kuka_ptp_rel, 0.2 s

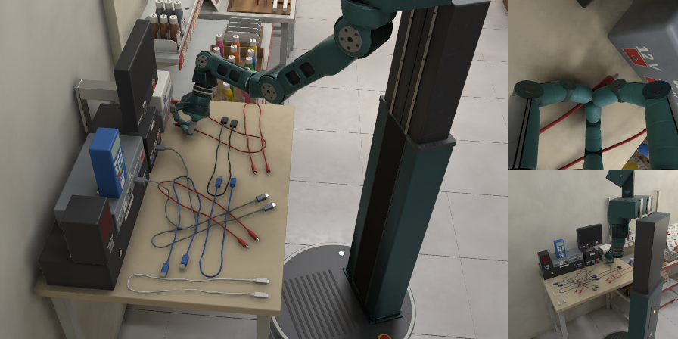R joints 55 36 53 33 -96 34, 453 -397 10, 37 -27 -89, -15 -96 23, 2, tips 0 -10 137, 7 4 132, -9 5 137. Torso joints 715. Base. Camera 654 1071 1220, -21 -69 -69, -96 28 1

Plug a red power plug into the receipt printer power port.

PTP_REL {A1 0.31, A2 -1.14, A3 4.76, A4 0.25, A5 -3.22, A6 1.77}
GRIP(0.0)
SET_thumb({thumb_x 0.0, thumb_y 2.0, thumb_z -0.8})
SET_index({index_x -2.1, index_y -0.6, index_z -0.8})
SET_middle({middle_x 1.2, middle_y -0.1, middle_z -1.7})
